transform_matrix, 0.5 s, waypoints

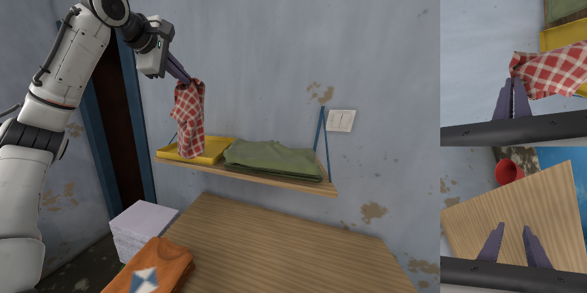R 409 -214 996, 43 0 -90, -89 17 -42, 39. L 491 492 1492, 88 30 -36, -34 -11 -93, 4. Base. Head 39 17. Camera 143 59 1419, 74 60 -30, 63 -78 0
right matrix: -0.150 -0.891 0.429 0.409 -0.986 0.166 0.000 -0.214 -0.071 -0.423 -0.903 0.996; gripper: 0.039
left matrix: 0.323 -0.341 0.883 0.491 -0.947 -0.113 0.302 0.492 -0.004 -0.933 -0.359 1.492; gripper: 0.004
base: 0.000 0.000 0.000
head: 0.682 0.301

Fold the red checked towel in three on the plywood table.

left matrix: 0.334 -0.301 0.893 0.571 -0.942 -0.106 0.317 0.524 -0.001 -0.948 -0.319 1.488
